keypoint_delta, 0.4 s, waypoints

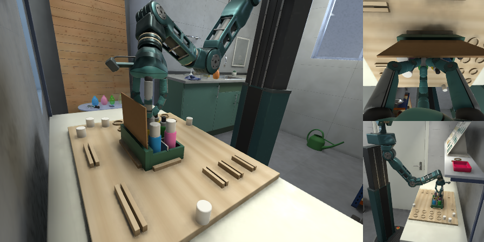R -77 145 446, 0 100 2, -10 -2 99, 11, tips 0 -15 152, 12 7 152, -11 6 153. Base. Camera 1158, 3 35 94, 100 -8 0

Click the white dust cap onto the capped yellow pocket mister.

R500509500499500511501500489t500506500i493496500m506496500
